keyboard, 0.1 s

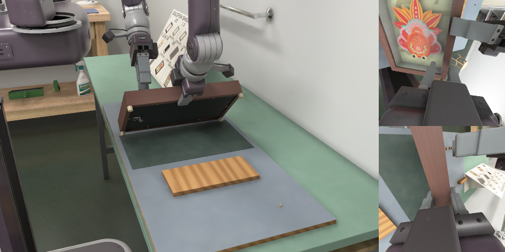R -21 353 930, -24 72 65, -25 -69 68, 42. L -120 327 941, 15 73 -67, 24 -68 -69, 32. Base. Camera 524, 0 44 90, 100 0 0

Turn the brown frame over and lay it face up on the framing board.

R> f3 x10
